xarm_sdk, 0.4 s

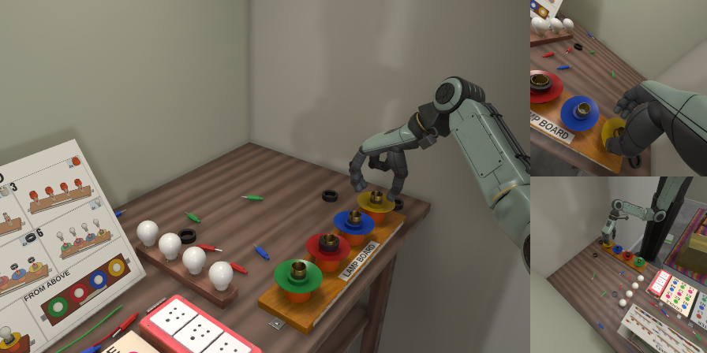R 376 -369 964, 0 1 -100, 94 -34 0, 53, tips 19 20 148, 31 92 150, 8 92 150, -13 48 79. Base. Camera 347 495 1447, 28 -83 -48, -95 -32 1
arm.set_servo_cartesian([376.3, -368.7, 964.0, -180.0, -0.4, 70.1])
arm.set_gripper_position(391)
arm.move_thumb(19.0, 20.0, 148.4)
arm.move_index(31.0, 92.3, 149.6)
arm.move_middle(8.0, 92.0, 149.6)
arm.move_ring(-13.3, 48.3, 79.4)
base.move(0.0, 0.0, 0.0)

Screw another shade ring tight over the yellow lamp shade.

arm.set_servo_cartesian([343.4, -455.0, 958.8, -180.1, 0.1, 66.9])
arm.set_gripper_position(392)
arm.move_thumb(18.9, 19.9, 148.4)
arm.move_index(30.8, 92.4, 149.6)
arm.move_middle(8.0, 91.8, 149.7)
arm.move_ring(-13.3, 48.8, 79.2)
base.move(0.2, 0.0, 0.0)
